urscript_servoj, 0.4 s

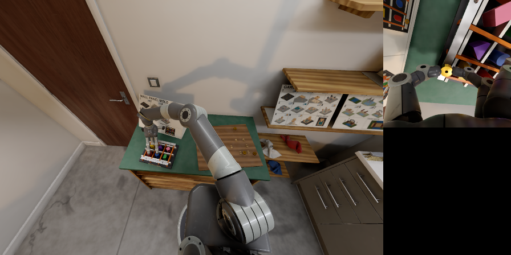R joints -26 77 42 61 -67 71 -141, 529 506 914, -5 -1 -100, -98 -17 5, 20, tips 0 -24 156, 30 126 156, 0 19 159, -30 125 157. Torso joints 930. Base. Camera 15 163 1792, 60 6 -79, 9 -100 0
servoj([-0.4566, 1.3480, 0.7401, 1.0591, -1.1705, 1.2395, -2.4646])
rq_move(221)
set_thumb([0.000, -0.024, 0.156])
set_index([0.030, 0.126, 0.156])
set_middle([0.000, 0.019, 0.159])
set_ring([-0.030, 0.125, 0.157])
set_torso([0.930])
set_base([0.000, 0.000, 0.0000])

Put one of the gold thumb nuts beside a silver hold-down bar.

servoj([-0.6483, 1.2084, 0.2918, 1.1146, -0.5626, 1.0111, -1.7514])
rq_move(246)
set_thumb([0.000, -0.013, 0.150])
set_index([0.030, 0.128, 0.154])
set_middle([0.000, -0.001, 0.148])
set_ring([-0.030, 0.127, 0.156])
set_torso([0.929])
set_base([0.000, 0.000, -0.0003])
